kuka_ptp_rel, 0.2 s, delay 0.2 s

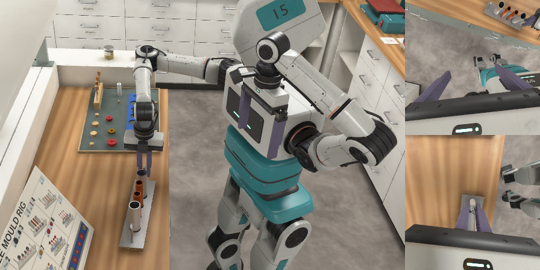R joints 91 45 -96 114 -92 84 10, 407 -176 75, 0 0 -100, -86 50 0, 17. L joints 161 47 -104 104 -32 114 -115, 252 215 455, 0 0 -100, 0 -100 0, 128. Torso joints 398. Base. Camera 870 970 1169, -41 -69 -60, -88 47 7

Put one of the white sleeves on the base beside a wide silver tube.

R: PTP_REL {A1 -0.04, A2 -0.01, A3 -0.02, A4 -0.02, A5 -0.05, A6 -0.03, A7 0.00}
R: GRIP(31.6)
